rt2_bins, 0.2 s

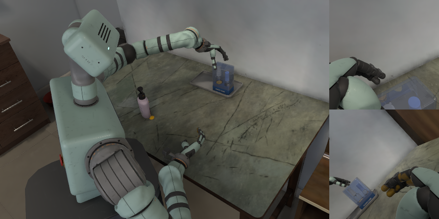R 381 50 88, 28 96 5, 96 -28 0, 43, tips -22 21 90, 18 76 105, 4 77 105. L 684 323 153, 20 -43 -88, -89 -45 2, 80, tips 13 8 104, 17 -85 105, 3 -85 105. Base. Camera 88 -700 887, 21 74 -64, 92 -38 -14

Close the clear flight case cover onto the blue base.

0 128 128 128 128 128 128 122 128 128 128 128 128 128 128 128 128 125 135 156 128 128 128 15 128 128 128 129 129 128 128 129 128 128 128 128
